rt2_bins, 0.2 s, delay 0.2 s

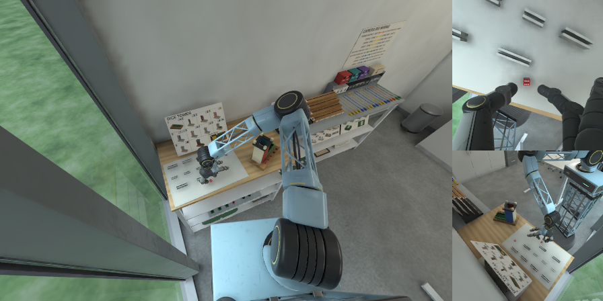R 566 245 60, 8 -2 -100, 62 -78 7, 40, tips 0 -32 176, 30 124 157, 0 30 178, -30 124 157. Camera 14 196 1075, 60 -6 -80, -10 -100 0

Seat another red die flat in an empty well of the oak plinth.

0 128 128 120 128 128 128 230 128 134 128 128 128 128 128 122 128 128 128 128
